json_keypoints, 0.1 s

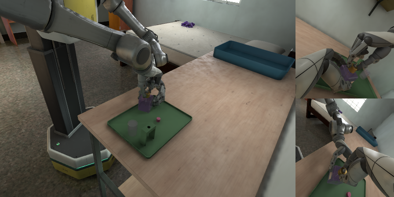R 536 -189 90, 0 0 -100, 29 96 0, 9, tips 16 32 134, 17 69 135, 7 47 73, -11 44 65. L 538 -178 50, -12 -92 -37, -99 13 0, 47, tips 13 -17 134, 25 -80 136, 7 -80 135, -11 -78 131. Camera 702 -732 478, -23 77 -59, 94 34 8
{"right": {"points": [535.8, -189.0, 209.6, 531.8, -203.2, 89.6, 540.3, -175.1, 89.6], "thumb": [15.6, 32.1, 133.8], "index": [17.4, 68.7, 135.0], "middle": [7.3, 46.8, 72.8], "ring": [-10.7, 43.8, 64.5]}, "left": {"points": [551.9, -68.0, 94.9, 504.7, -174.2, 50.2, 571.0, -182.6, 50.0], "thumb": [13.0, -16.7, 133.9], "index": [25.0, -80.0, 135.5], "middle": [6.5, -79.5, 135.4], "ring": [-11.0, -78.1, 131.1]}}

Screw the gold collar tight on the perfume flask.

{"right": {"points": [533.8, -189.7, 209.7, 529.2, -197.4, 89.6, 539.7, -180.4, 89.8], "thumb": [16.5, 48.7, 129.4], "index": [19.6, 52.3, 129.6], "middle": [7.3, 46.8, 69.8], "ring": [-10.7, 44.8, 61.5]}, "left": {"points": [551.4, -67.5, 95.1, 511.5, -174.6, 50.1, 563.3, -181.1, 50.0], "thumb": [11.0, -51.5, 124.9], "index": [23.9, -59.9, 130.7], "middle": [6.0, -69.4, 132.4], "ring": [-11.0, -72.9, 129.9]}}
